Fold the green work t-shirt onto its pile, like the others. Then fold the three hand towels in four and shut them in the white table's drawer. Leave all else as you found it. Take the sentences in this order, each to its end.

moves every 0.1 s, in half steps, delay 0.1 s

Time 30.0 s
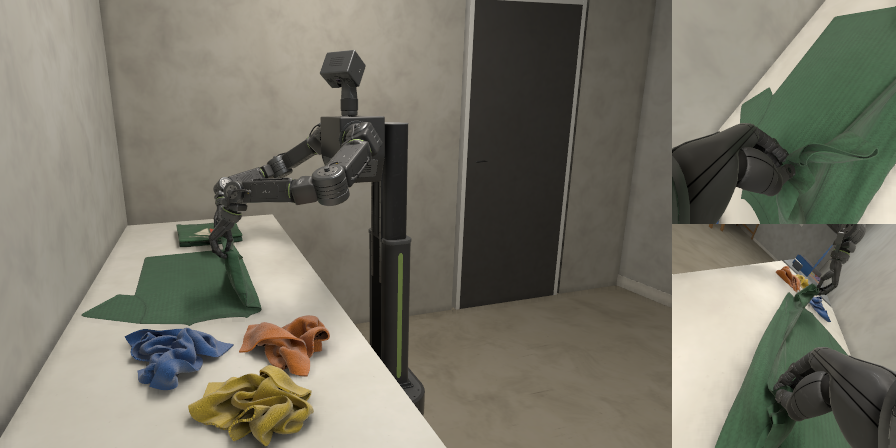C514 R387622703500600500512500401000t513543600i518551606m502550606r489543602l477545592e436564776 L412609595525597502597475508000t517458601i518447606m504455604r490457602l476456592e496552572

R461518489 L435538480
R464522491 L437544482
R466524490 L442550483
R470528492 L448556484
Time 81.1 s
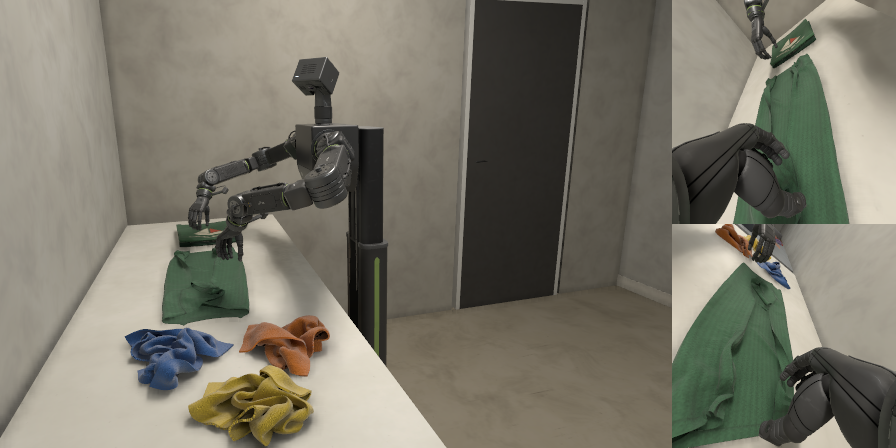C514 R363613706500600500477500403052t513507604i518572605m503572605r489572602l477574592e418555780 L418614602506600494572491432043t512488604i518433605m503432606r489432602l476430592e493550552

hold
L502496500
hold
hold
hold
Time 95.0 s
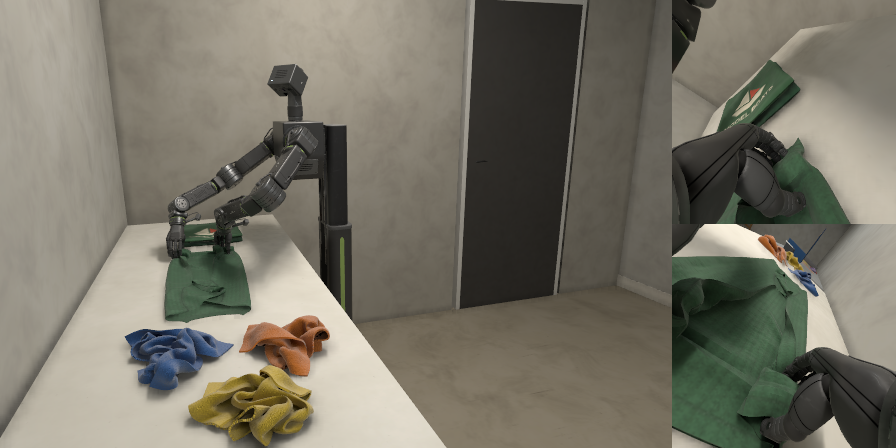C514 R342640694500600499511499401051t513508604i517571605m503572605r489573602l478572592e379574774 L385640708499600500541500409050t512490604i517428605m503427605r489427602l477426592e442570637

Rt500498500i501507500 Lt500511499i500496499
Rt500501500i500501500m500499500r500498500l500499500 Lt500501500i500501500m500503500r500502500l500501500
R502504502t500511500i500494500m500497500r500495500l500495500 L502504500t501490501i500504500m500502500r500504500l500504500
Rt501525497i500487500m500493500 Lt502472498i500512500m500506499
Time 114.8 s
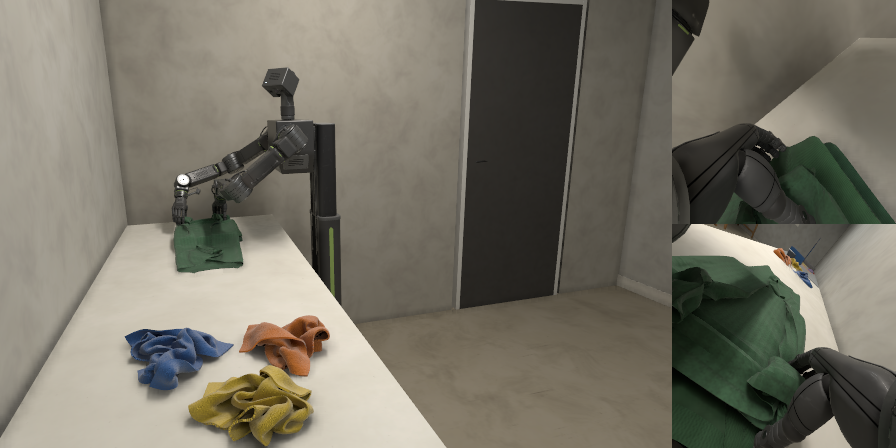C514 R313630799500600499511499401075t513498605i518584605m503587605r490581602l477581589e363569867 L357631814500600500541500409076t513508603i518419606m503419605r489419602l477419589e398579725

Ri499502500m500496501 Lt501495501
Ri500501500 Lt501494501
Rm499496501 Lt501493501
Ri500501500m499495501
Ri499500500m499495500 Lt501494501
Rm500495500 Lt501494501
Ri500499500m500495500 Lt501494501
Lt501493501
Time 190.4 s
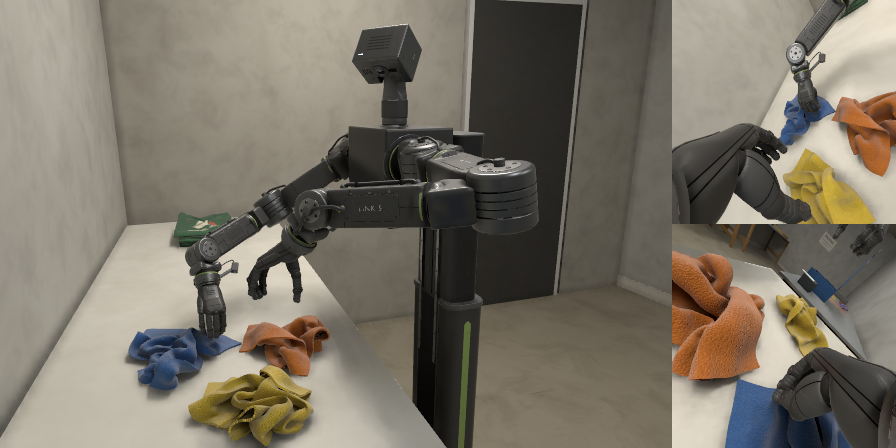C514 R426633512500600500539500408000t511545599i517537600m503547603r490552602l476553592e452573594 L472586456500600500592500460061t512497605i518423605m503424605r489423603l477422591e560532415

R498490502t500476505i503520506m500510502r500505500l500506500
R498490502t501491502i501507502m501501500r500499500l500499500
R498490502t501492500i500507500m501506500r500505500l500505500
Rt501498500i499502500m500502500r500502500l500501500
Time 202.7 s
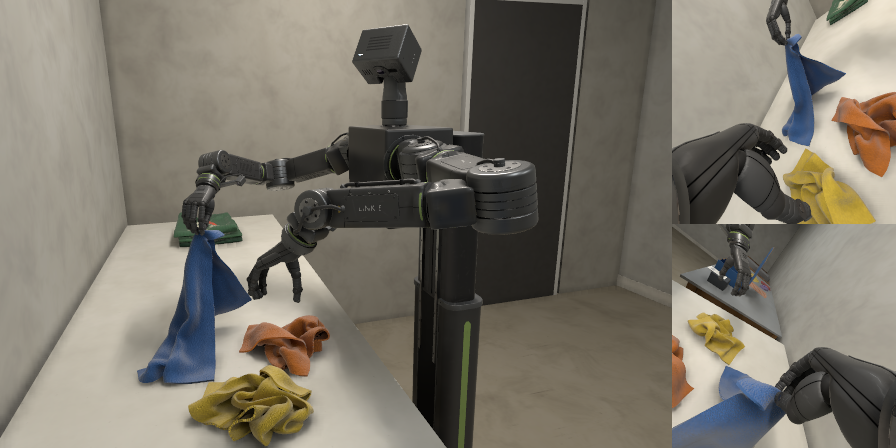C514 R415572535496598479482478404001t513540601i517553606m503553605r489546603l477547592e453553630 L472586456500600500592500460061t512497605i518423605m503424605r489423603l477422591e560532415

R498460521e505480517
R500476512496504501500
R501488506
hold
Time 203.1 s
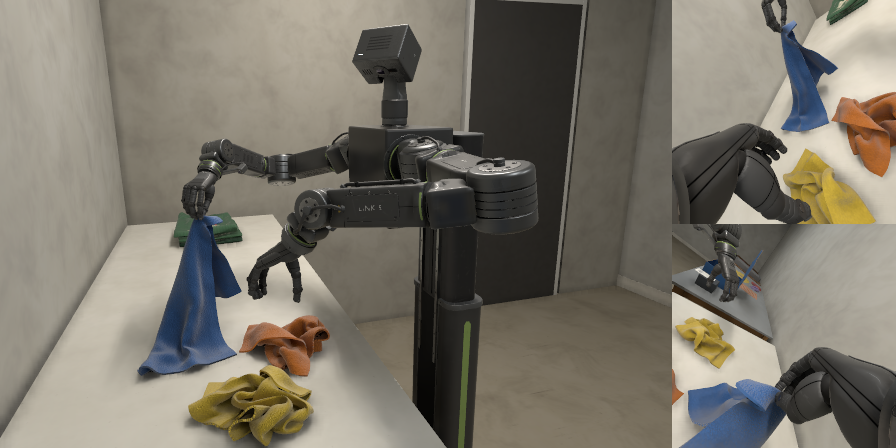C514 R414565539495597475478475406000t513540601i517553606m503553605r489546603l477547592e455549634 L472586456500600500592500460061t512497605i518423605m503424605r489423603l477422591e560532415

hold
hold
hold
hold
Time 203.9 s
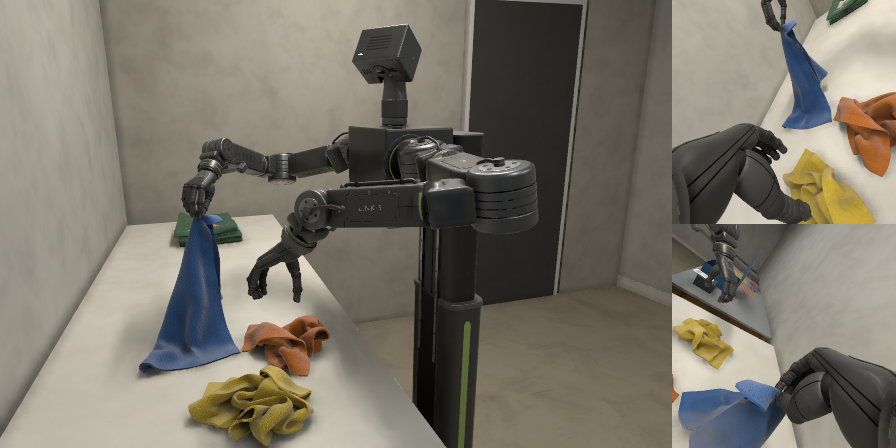C514 R414564539494597475478474406000t513540601i517553606m503553605r489546603l477547592e455549634 L472586456500600500592500460061t512497605i518423605m503424605r489423603l477422591e560532415

hold
hold
hold
hold
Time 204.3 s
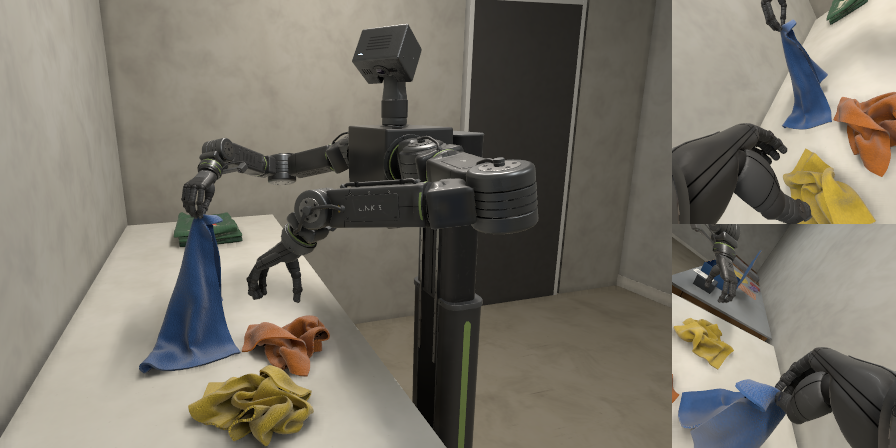C514 R414564539494597475478474406000t513540601i517553606m503553605r489546603l477547592e455549634 L472586456500600500592500460061t512497605i518423605m503424605r489423603l477422591e560532415

hold
hold
hold
hold
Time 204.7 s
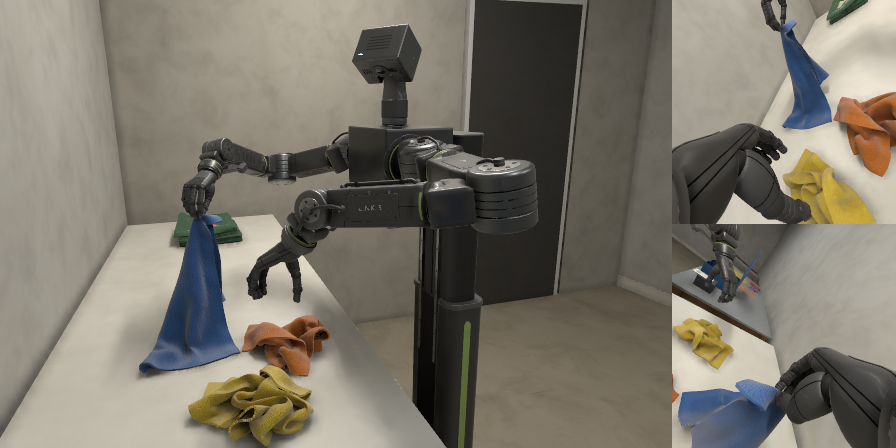C514 R414564539494597475478474406000t513540601i517553606m503553605r489546603l477547592e455549634 L472586456500600500592500460061t512497605i518423605m503424605r489423603l477422591e560532415

hold
hold
hold
hold
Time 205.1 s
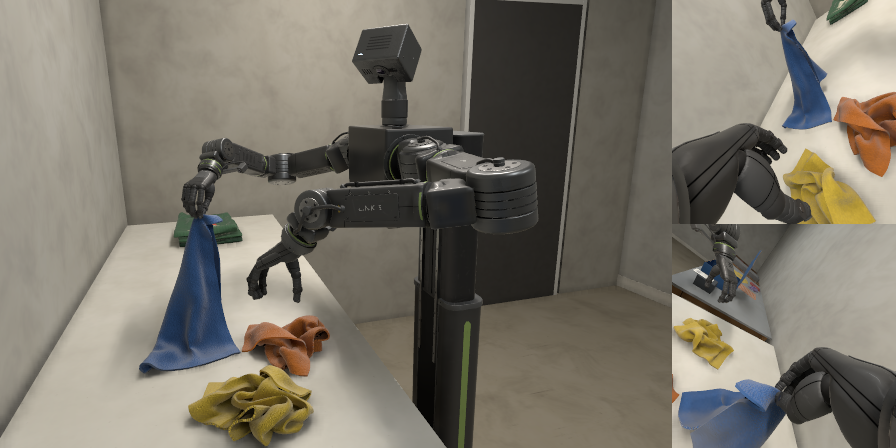C514 R414564539494597475478474406000t513540601i517553606m503553605r489546603l477547592e455549634 L472586456500600500592500460061t512497605i518423605m503424605r489423603l477422591e560532415

hold
hold
hold
hold
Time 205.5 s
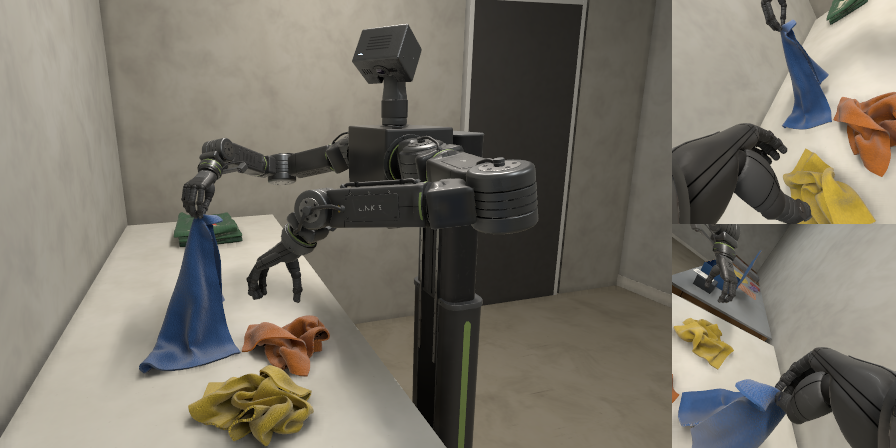C514 R414564539494597475478474406000t513540601i517553606m503553605r489546603l477547592e455549634 L472586456500600500592500460061t512497605i518423605m503424605r489423603l477422591e560532415

hold
hold
R502494502 L502494502
R502482502e498484498 L502484502e498486500
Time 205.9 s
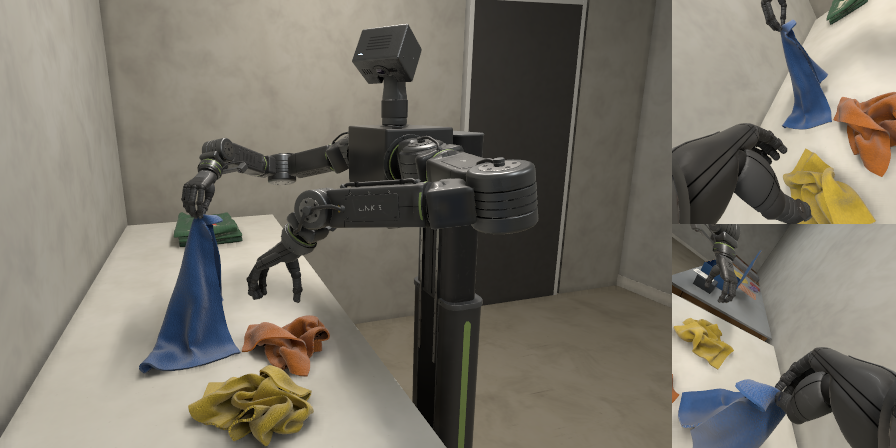C514 R414564539494597475478474406000t513540601i517553606m503553605r489546603l477547592e455549634 L472586456500600500592500460061t512497605i518423605m503424605r489423603l477422591e560532415

R502468502e498468498 L502468502e498470500
R502452502e497454496 L502452502e498456500
R502438502e497448496 L502438502e498450500
R502438502e497446496 L502438502e498448500
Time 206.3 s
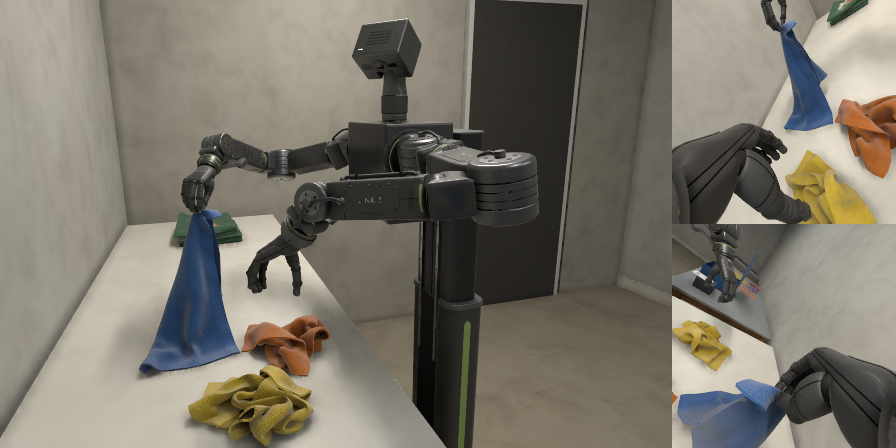C514 R414560539494597475478474406000t513540601i517553606m503553605r489546603l477547592e455545634 L472582456500600500592500460061t512497605i518423605m503424605r489423603l477422591e560528415

R502442502e497446496 L502442502e498448498
R502446502e500448498 L502448502e496448499
R502446502e500448498 L500448502e496448499
R502446502e500448498 L500446502e496448499
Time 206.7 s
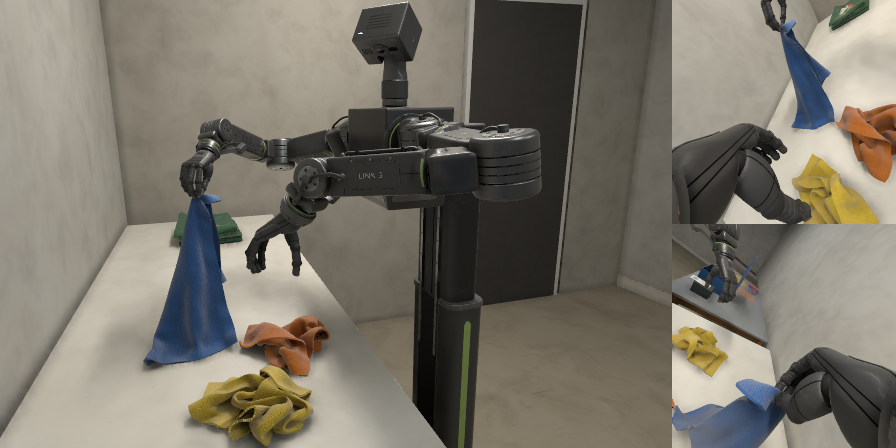C514 R414550539494597475478474406000t513540601i517553606m503553605r489546603l477547592e454536634 L472572456500600500592500460061t512497605i518423605m503424605r489423603l477422591e560520415

R502446502e500448498 L502446502e498448498
R502446502e498448498 L502444502e498446500
R502444502e498446498 L502444502e498446500
R502446502e500448498 L502446502e498448498
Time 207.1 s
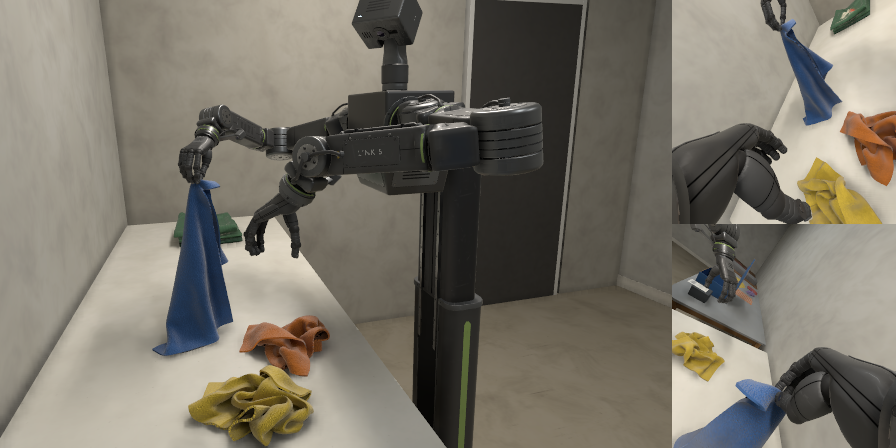C514 R414541539494597475478474406000t513540601i517553606m503553605r489546603l477547592e454527634 L472563457500600500592500460061t512497605i518423605m503424605r489423603l477422591e560511415

R502448502e500448498 L502450502e498448498
R502452502e500450498 L502452502e496448499
R502458502e502452500 L502458502e496448499
R502472502e500466500 L502470502e496462499
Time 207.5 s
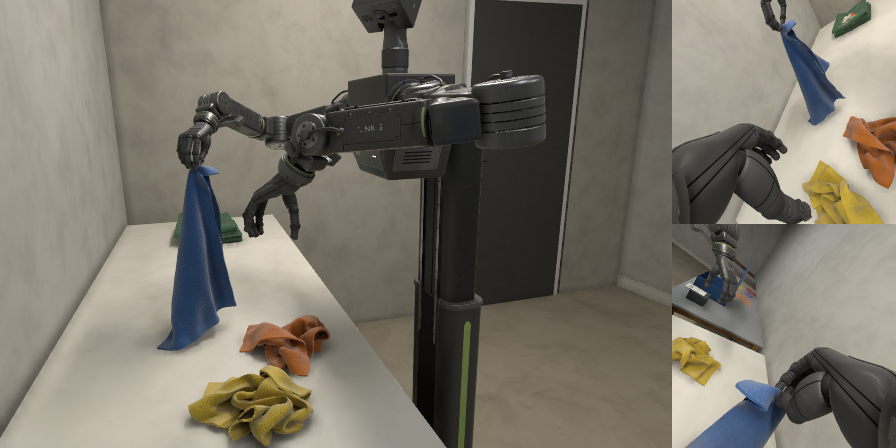C514 R414533539494597475478474406000t513540601i517553606m503553605r489546603l477547592e454518634 L472554456500600500592500460061t512497605i518423605m503424605r489423603l477422591e560502415

hold
hold
hold
hold
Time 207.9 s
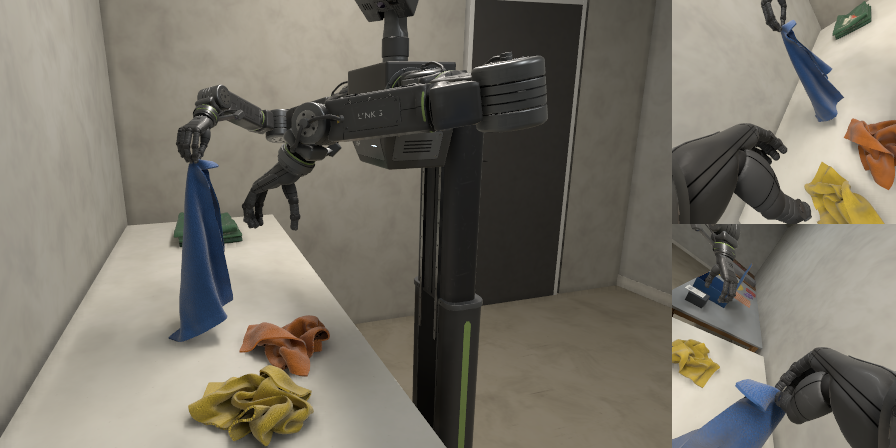C514 R414530539494597475478474406000t513540601i517553606m503553605r489546603l477547592e455514634 L472551456500600500592500460061t512497605i518423605m503424605r489423603l477422591e560497415

hold
R503496504 L502498502
hold
hold
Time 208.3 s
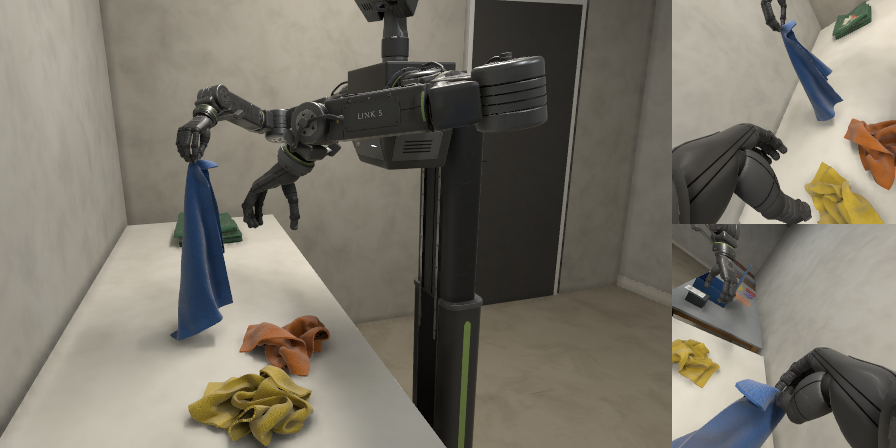C514 R414530539494597475478474406000t513540601i517553606m503553605r489546603l477547592e455514634 L472551456500600500592500460061t512497605i518423605m503424605r489423603l477422591e560497415

R502498502
hold
B500499500
B499495500
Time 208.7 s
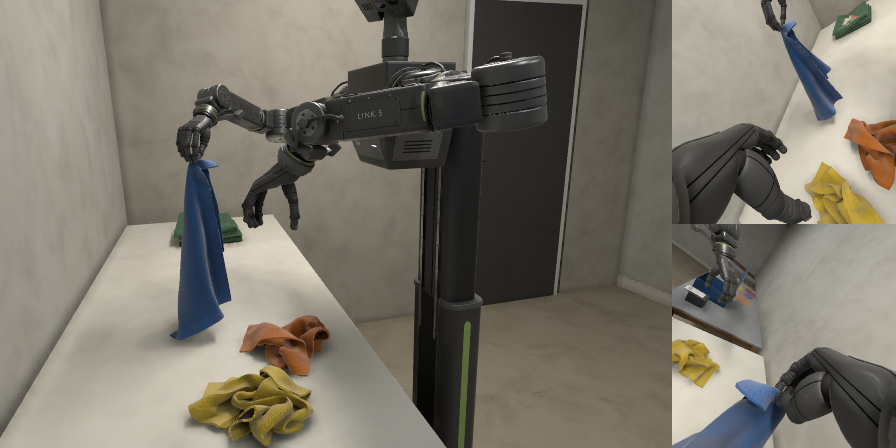C514 R414529539494597475478474406000t513540601i517553606m503553605r489546603l477547592e455514634 L472551456500600500592500460061t512497605i518423605m503424605r489423603l477422591e560497415

B498488500
B498481500
B497473501
B496467501
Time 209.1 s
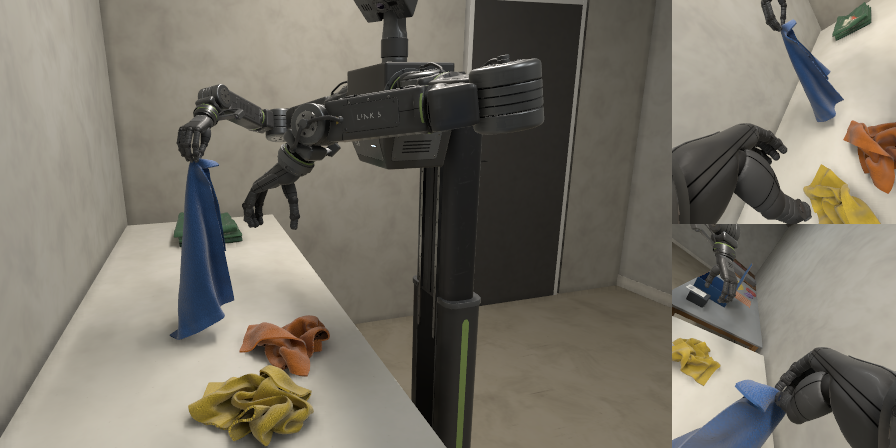C514 R414529541494597475478475406000t513540601i517553606m503553605r489546603l477547592e454514639 L471551459500600501592500460061t512497605i518423605m503424605r489423603l477422591e559497420

B495460501
B494455500
B493449500
B493445501
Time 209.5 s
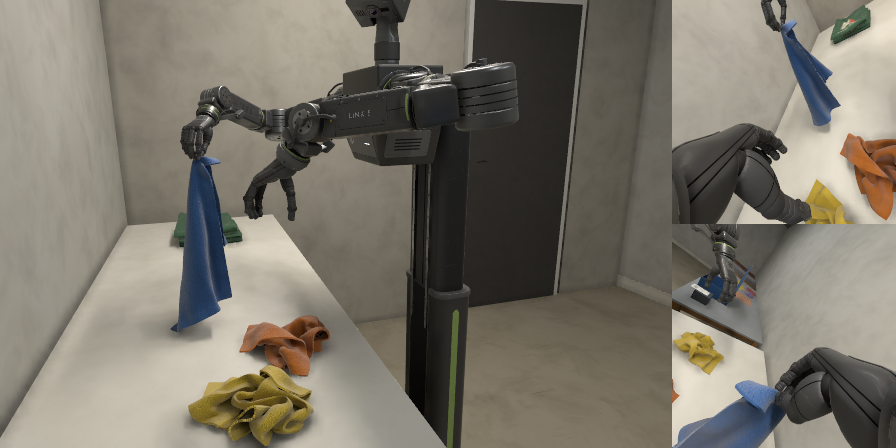C514 R410530559494597475478474406000t513540601i517553606m503553605r489546603l477547592e451514655 L468551477500600500592500461061t512497605i518423605m503424605r489423603l477422591e557497436

B492441501
B492438501
B491434501
B491432501
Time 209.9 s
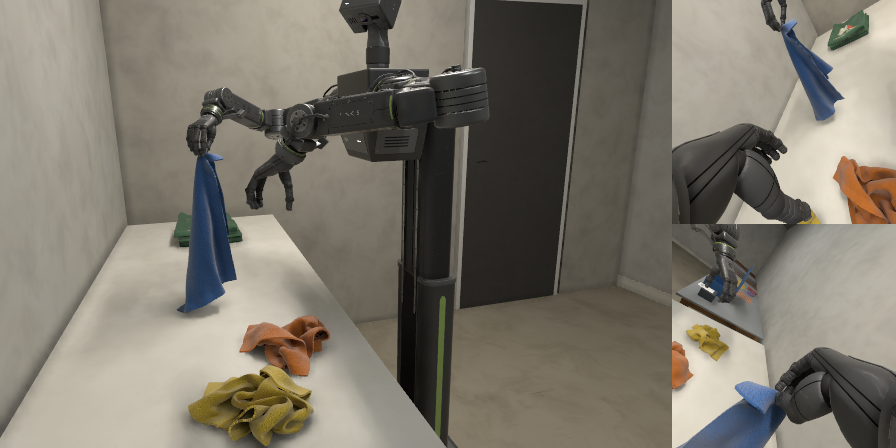C514 R407529583495597475478474406000t513540601i517553606m503553605r489546603l477547592e447514679 L465551501500600500592500461061t512497605i518423605m503424605r489423603l477422591e553497461

B491431501
B491431501
B491431501
B491431501
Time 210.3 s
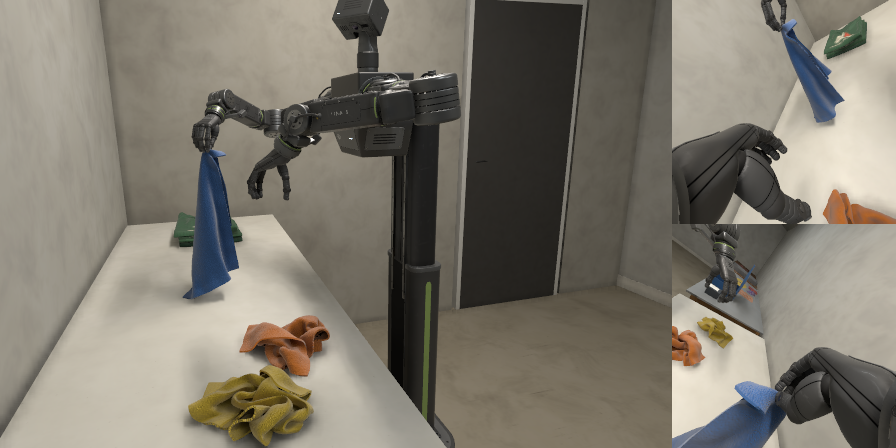C514 R402529612495597475479474406000t513540601i517553606m503553605r489546603l477547592e442514708 L460551531500600500592500461061t512497605i518423605m503424605r489423603l477422591e549497490

B491433501
B492436501
B492439500
B493443500
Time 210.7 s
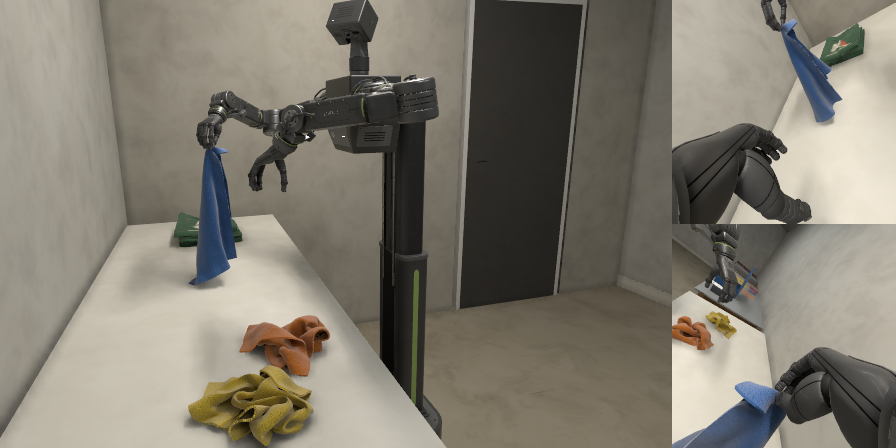C514 R397529641495597475479474406000t513540601i517553606m503553605r489546603l477547592e437514736 L456551559500600500592500461061t512497605i518423605m503424605r489423603l477422591e544497518

B493448501
B494453501
B494458501
B495464500
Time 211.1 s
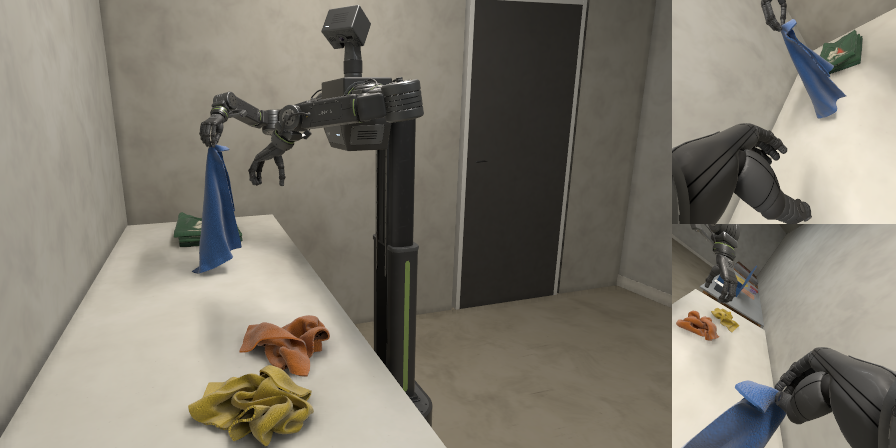C514 R393530664495597475479474406000t513540601i517553606m503553605r489546603l477547592e433514759 L452551582500600500592500462061t512497605i518423605m503424605r489423603l477422591e540497541

B496471500
B498477500
B498484501
B499492501
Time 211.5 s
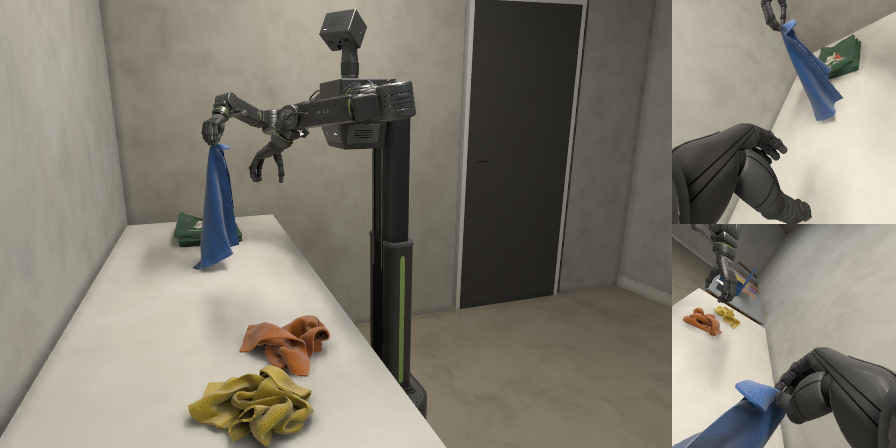C514 R391529677495597475479474406000t513540601i517553606m503553605r489546603l477547592e430514772 L450551595500600500592500462061t512497605i518423605m503424605r489423603l477422591e538497554

hold
hold
hold
hold
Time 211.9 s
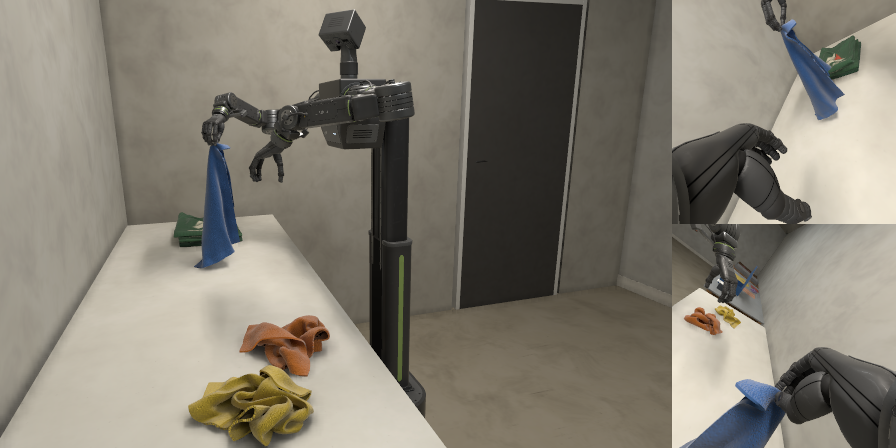C514 R390529678495597475479474406000t513540601i517553606m503553605r489546603l477547592e430514774 L449551596500600500592500462061t512497605i518423605m503424605r489423603l477422591e538497556

hold
hold
hold
hold
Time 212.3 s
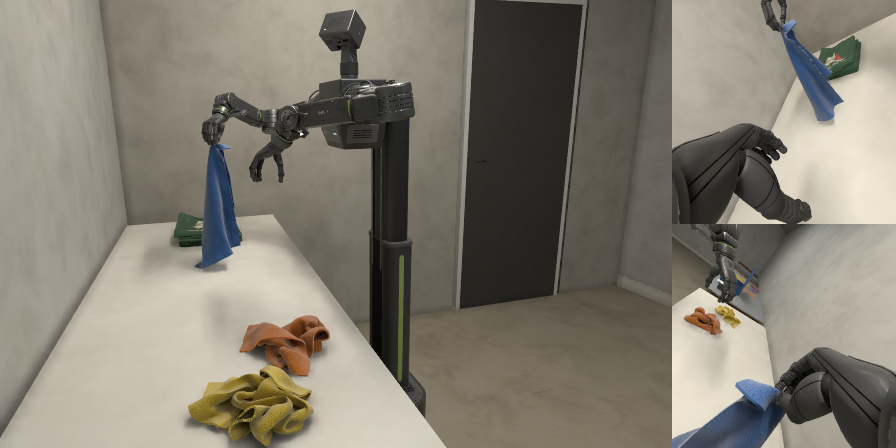C514 R390529678495597475479474406000t513540601i517553606m503553605r489546603l477547592e430514774 L449551596500600500592500462061t512497605i518423605m503424605r489423603l477422591e538497556

hold
hold
hold
hold
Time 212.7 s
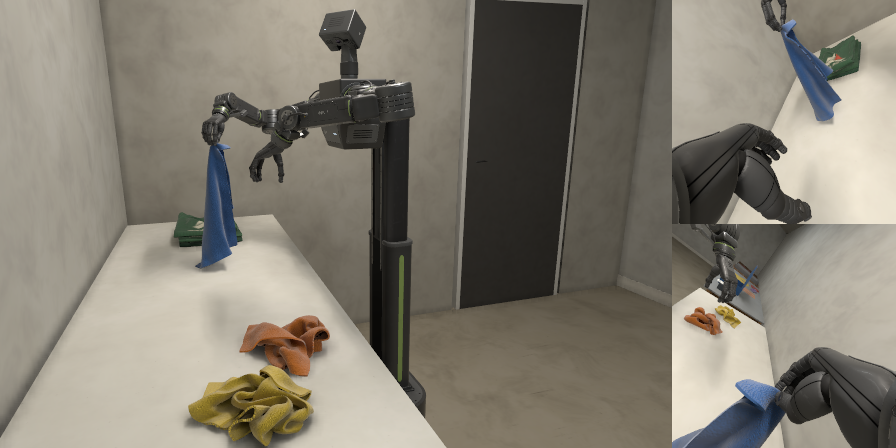C514 R390529678495597475479474406000t513540601i517553606m503553605r489546603l477547592e430514774 L449551596500600500592500462061t512497605i518423605m503424605r489423603l477422591e538497556

hold
hold
hold
hold
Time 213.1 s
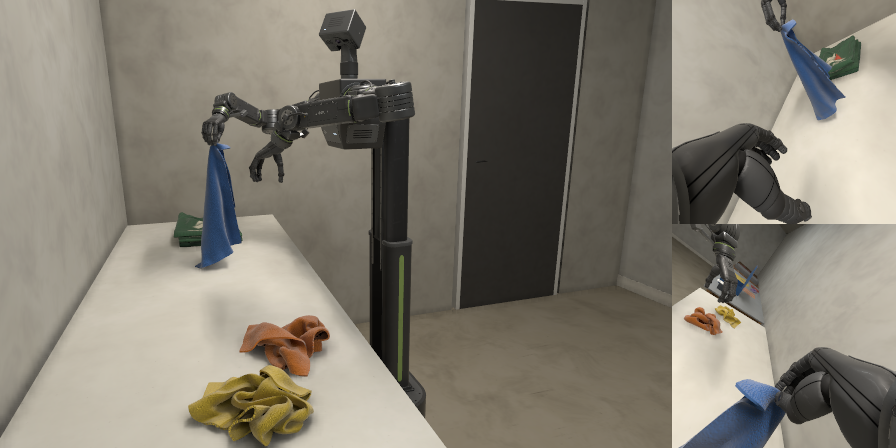C514 R390529678495597475479474406000t513540601i517553606m503553605r489546603l477547592e430514774 L449551596500600500592500462061t512497605i518423605m503424605r489423603l477422591e538497556

hold
hold
hold
hold
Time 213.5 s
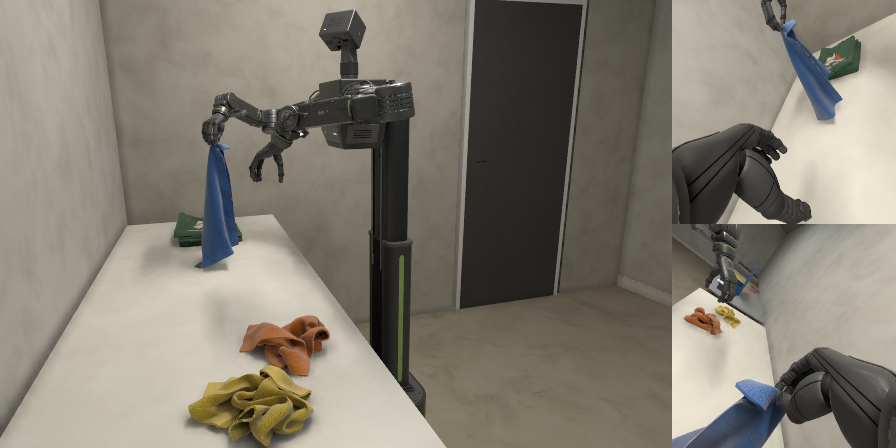C514 R390529678495597475479474406000t513540601i517553606m503553605r489546603l477547592e430514774 L449551596500600500592500462061t512497605i518423605m503424605r489423603l477422591e538497556

hold
hold
hold
hold
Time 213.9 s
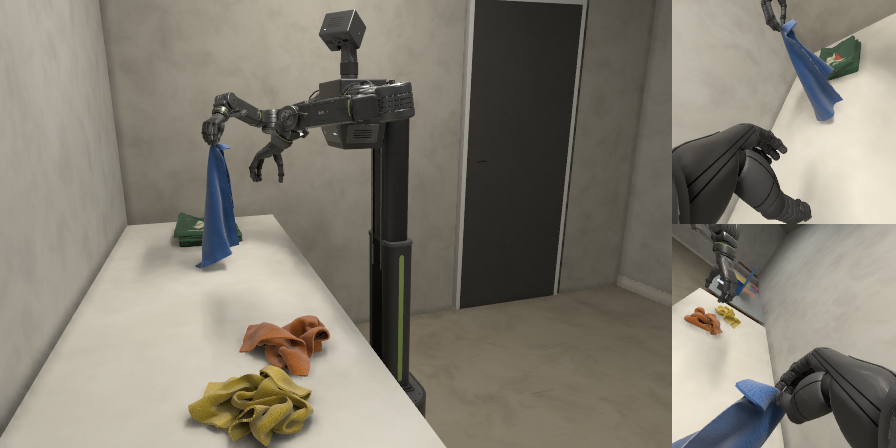C514 R390529678495597475479474406000t513540601i517553606m503553605r489546603l477547592e430514774 L449551596500600500592500462061t512497605i518423605m503424605r489423603l477422591e538497556

hold
hold
hold
hold
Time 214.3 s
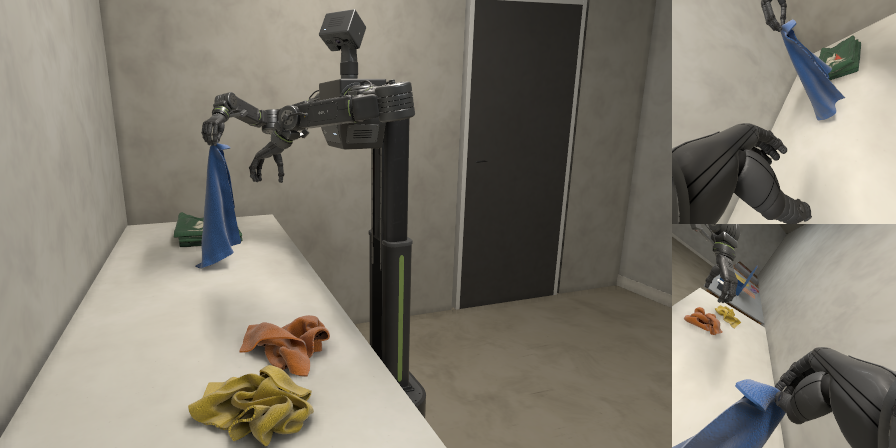C514 R390529678495597475479474406000t513540601i517553606m503553605r489546603l477547592e430514774 L449551596500600500592500462061t512497605i518423605m503424605r489423603l477422591e538497556

hold
hold
hold
hold
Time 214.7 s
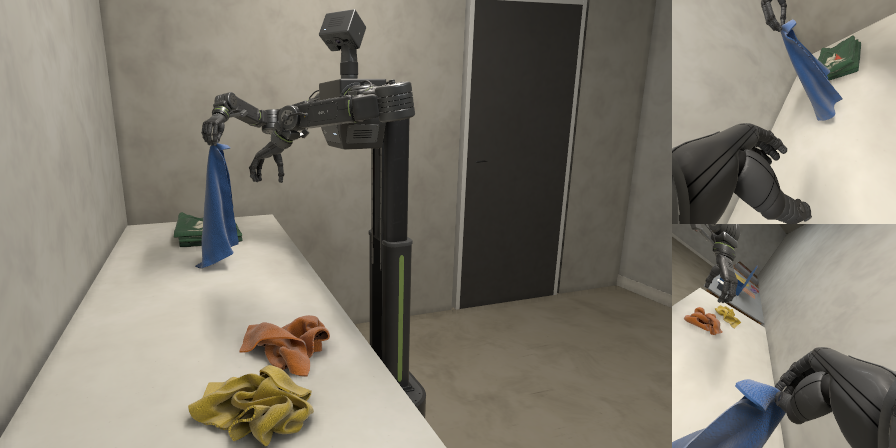C514 R390529678495597475479474406000t513540601i517553606m503553605r489546603l477547592e430514774 L449551596500600500592500462061t512497605i518423605m503424605r489423603l477422591e538497556

hold
hold
hold
hold
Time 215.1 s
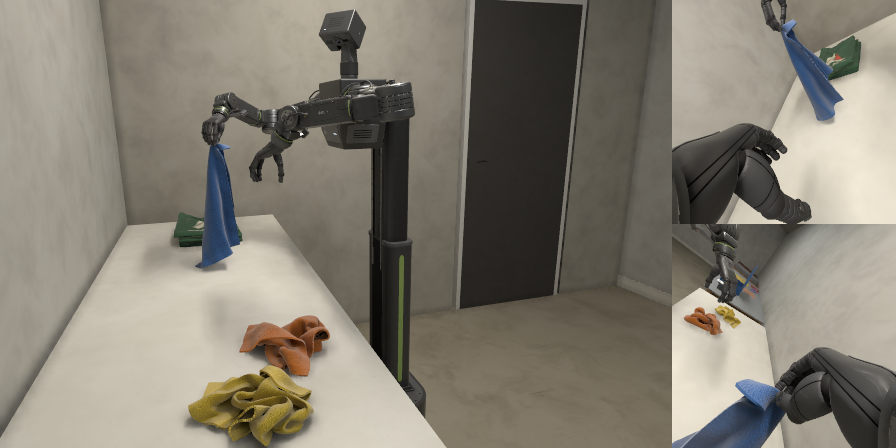C514 R390529678495597475479474406000t513540601i517553606m503553605r489546603l477547592e430514774 L449551596500600500592500462061t512497605i518423605m503424605r489423603l477422591e538497556

hold
hold
hold
hold
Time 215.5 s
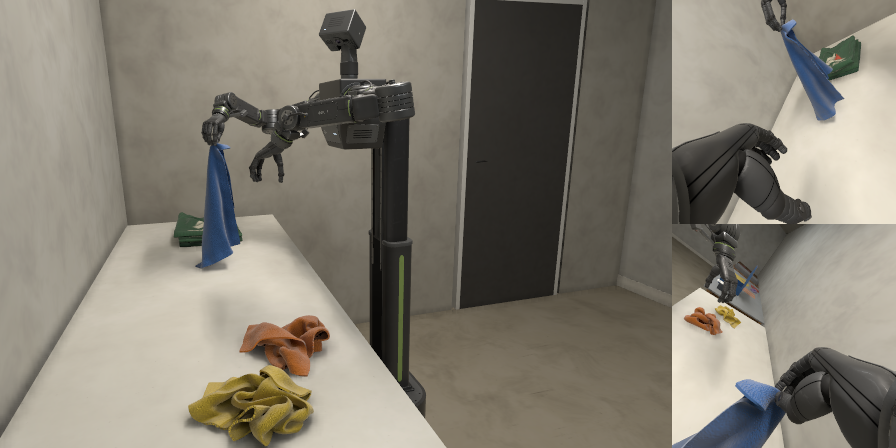C514 R390529678495597475479474406000t513540601i517553606m503553605r489546603l477547592e430514774 L449551596500600500592500462061t512497605i518423605m503424605r489423603l477422591e538497556

hold
hold
hold
hold
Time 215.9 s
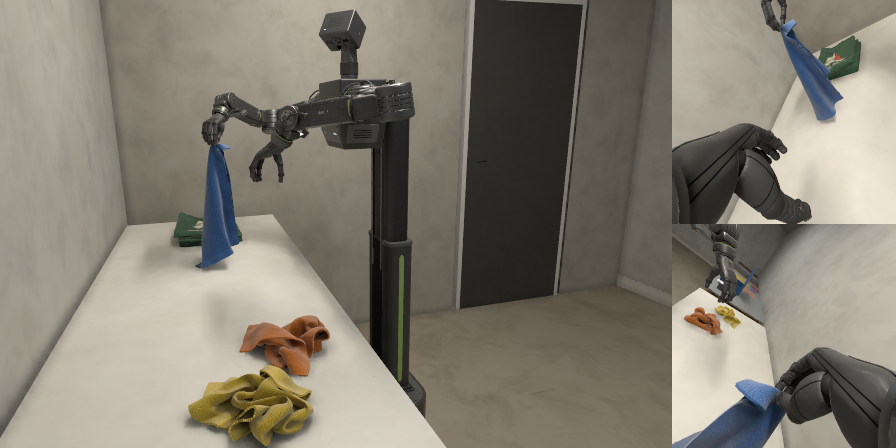C514 R390529678495597475479474406000t513540601i517553606m503553605r489546603l477547592e430514774 L449551596500600500592500462061t512497605i518423605m503424605r489423603l477422591e538497556

R502496502500504500500 L501502504504498499500
R502492502498506500500 L502506508508494498500i499500500r500501500
R504486499498512500500 L500512512514490499500
R504480499496516503500 L499518516520486498500i500501500m500501500
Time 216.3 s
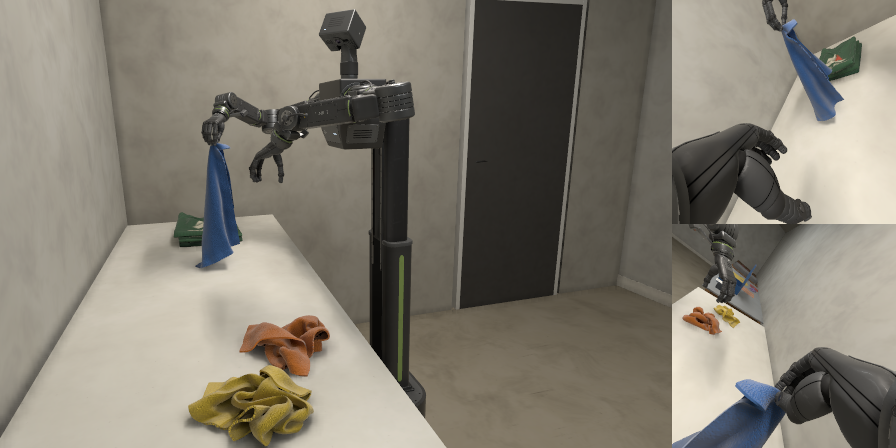C514 R390529678495597475478474406000t513540601i517553606m503553605r489546603l477547592e430514774 L449551597500600501593500462061t512497605i518423605m503424605r489423603l477422591e538497556

R506476499496520503500 L496524521526482499500
R506474497496524503500 L494530523530478498500t500499500l500501500
R506472497496528503500 L493534526534476497500
R504472497496530503500 L493534528536474497500i500501500
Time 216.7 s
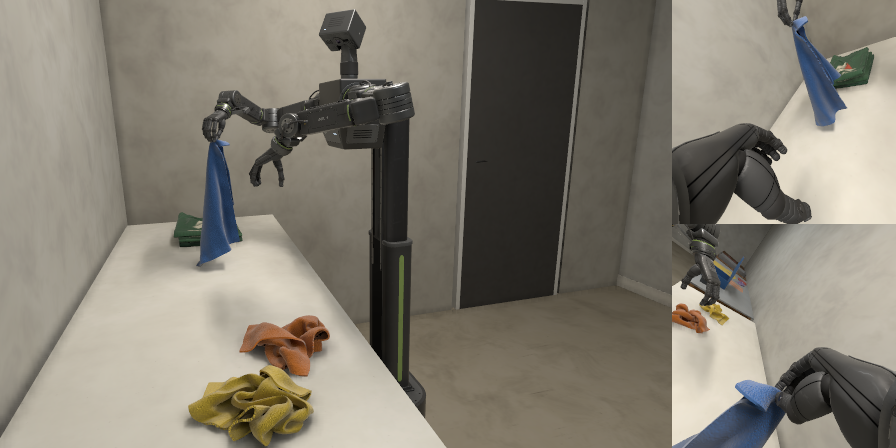C514 R391526677491596474468472409000t513540601i517553606m503553605r489546603l477547592e430512775 L449555600501599515596504472061t512498605i518424605m503424605r489424603l477423591e537498556

R504470497496530503500m501487494 L493536528538474497500
R506470497496528503500r500499500 L494536530536474497500t500499500r500501500
R506472497496528503500 L492536530536474497500
R506472497496528503500 L490538531536474497500i500501500
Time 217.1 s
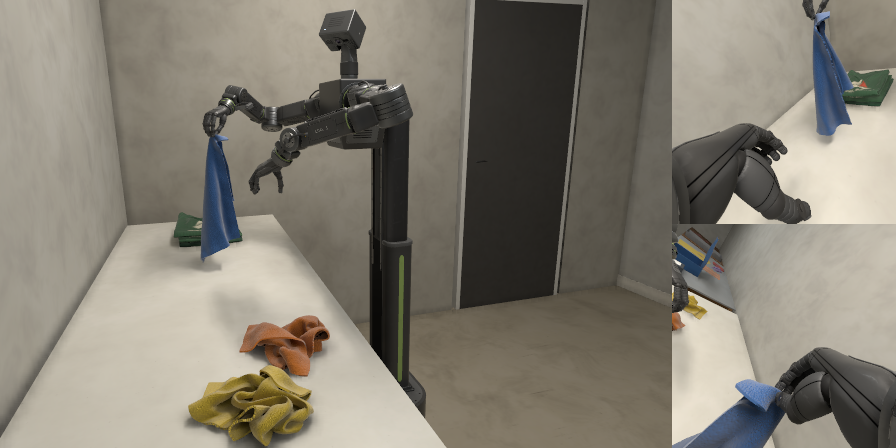C514 R391521676485596474454470416000t512540601i517553606m504553606r489546603l477547592e430511775 L447561605499593536599506488059t513497605i518425605m503424605r489424603l477426592e535500556

R506474497496530503500 L490538531536472497500m500501500
R506474497496530503500 L490540532536472497500t500499500
R506476497496530503500 L490538532536474497500
R506476497496530503500 L490538534536474499500i500501500r500501500l500498499
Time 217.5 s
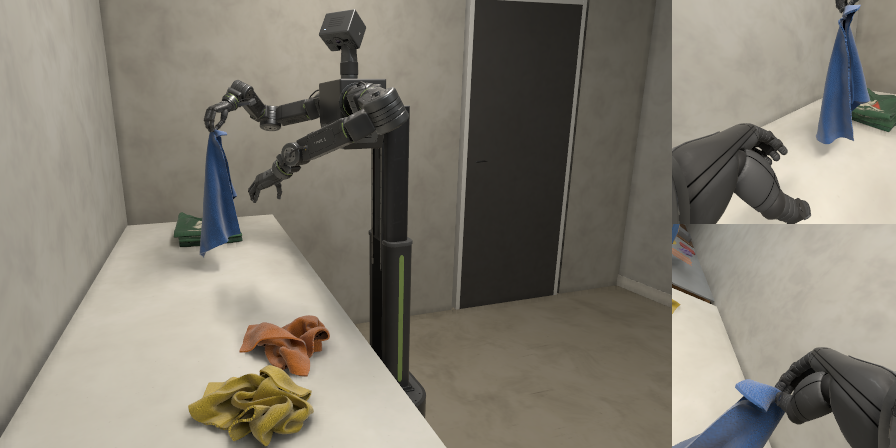C514 R391517676480595475443468424000t512540601i517553606m505553606r489545603l477547592e428510773 L445567610495585552600505502058t513496604i518426605m503425605r489425603l477426592e532503556

R506478497496528503500e486482482 L490540534537474501500i499500500
R506478497496528503500e487470484 L491540538535474503500i500501500m500501500
R506478497497528505500e487462486 L491540538534474510500
R506478497499528504500e484460483 L491540538533472514500t500499500r500501500
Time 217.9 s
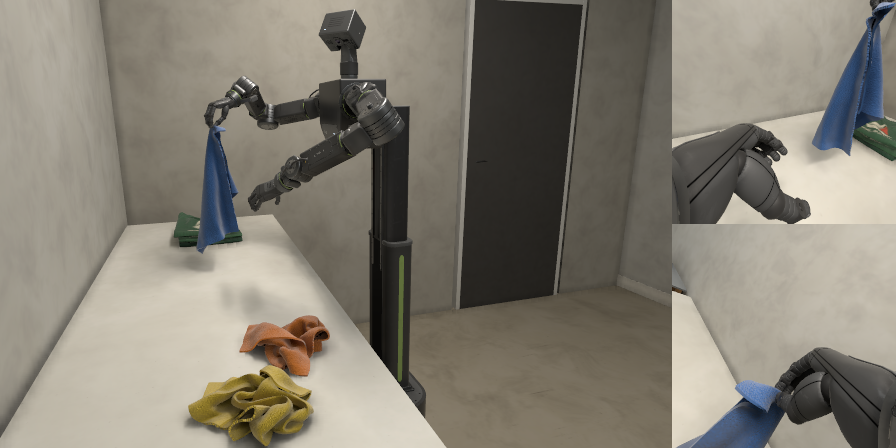C514 R391513675474594477430466437000t512540601i517553606m505553606r489545603l477547592e426508770 L442574617485571569598502520057t513496604i517426605m503425605r489425603l478427592e529511557

R506480497499528504500e484458481 L491542536532470516500
R506480497499528504500e484456481 L490542532532468518500i500501500l499498499
R506480497499528504500e488438480 L488544533530468519500i500500501m500501500e561638596
R506482497499528504500e492412481 L488546533530468519500t500499500i500501500e559632615
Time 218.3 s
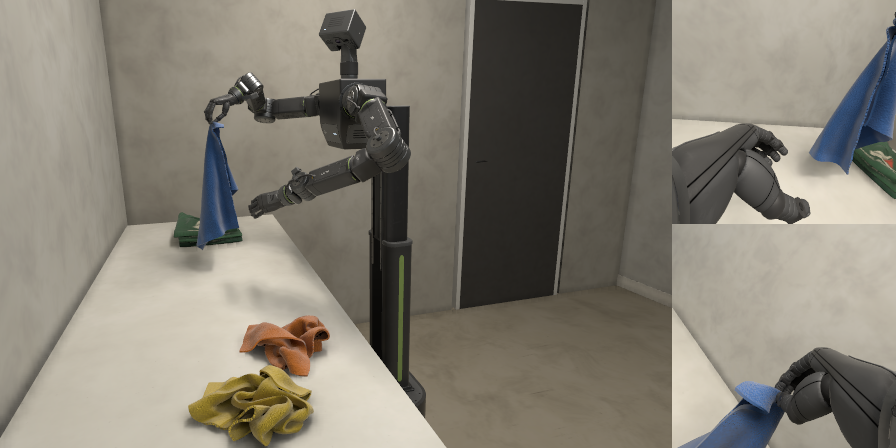C514 R392510674469593481422464450000t512540600i517553606m505553606r489545603l477547592e424501767 L439580624469555577594505535056t513495604i518427605m503426605r489426603l478427592e536531565

R505480495499528504500e499388482 L487546537530468517500e552624635
R504484497498528502500e506376478 L485548540530470517500r500501500
R504482499498528502500e513376471 L483546540530470517500l499496499
R504482499499530504500e520374466 L482546542530470519500m500501500
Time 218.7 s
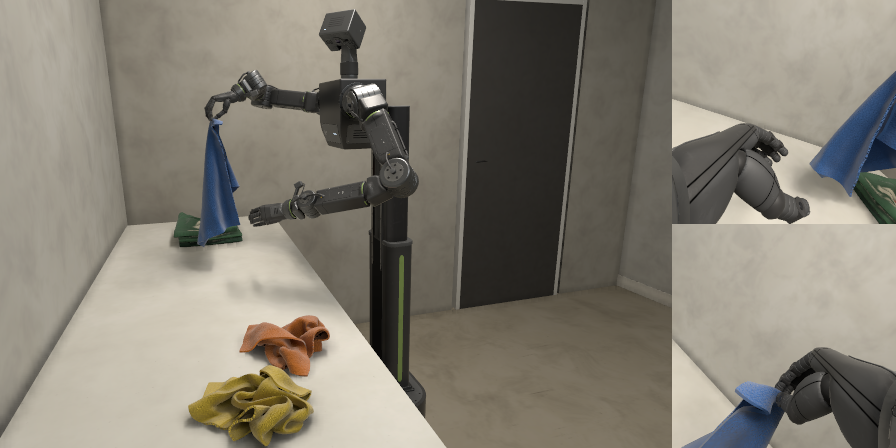C514 R392508673464592486415461463000t511540600i517552606m505553606r489545603l477547592e423485764 L436587629450537578586506551054t513494604i518428605m503427605r489426603l478428592e546552584

R504484499499530504500e524380457 L482544542530470517500
R504484499499528504500e529390452 L482544542530470517500t500499500l500499500
R504486497498524502500e530406454 L483538540527474515500
R502486500499522504500e528424456 L484534536523478514500
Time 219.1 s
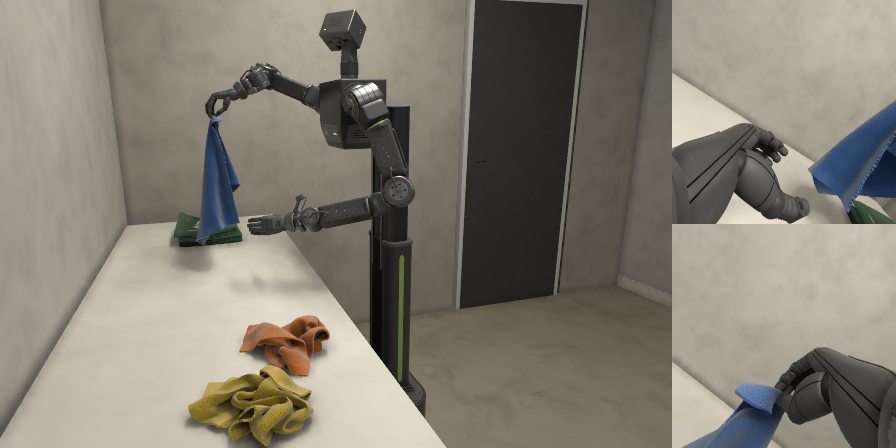C514 R392505673460591491411459478000t511540600i517552606m505553606r489545603l477547592e426465758 L432594636435518574575504566054t513494604i518428605m503427605r489427603l477424591e549566612

R502490500500518502500e521444463 L487526529516482511500l500501500
R502492500500514502500e515462473 L490520520512486508500
Re509478484 L494512513l500501500
L499504506504496501500
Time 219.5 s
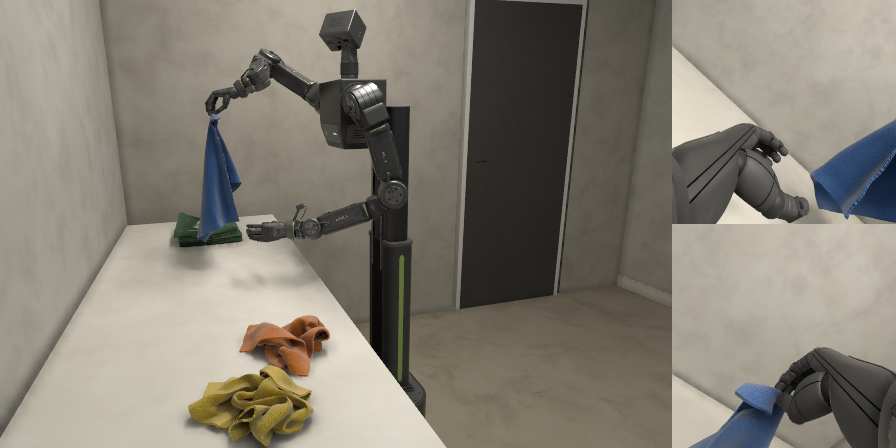C514 R392504673458591495410458488000t511540600i517552606m505553606r489545603l477547592e430454752 L429598641426505567567501574053t513494604i518428605m503428605r489427603l477425592e546570630

hold
hold
hold
hold
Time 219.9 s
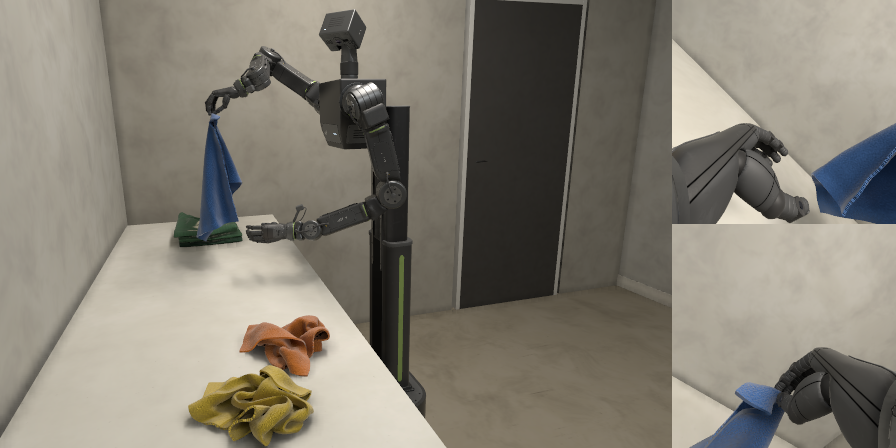C514 R392503673458591495410458490000t511540600i517552606m505553606r489545603l477547592e431453751 L429599641425503566566500575053t513494604i518428605m503428605r489427603l477426592e545570633

hold
R506500497 L502500498
hold
hold
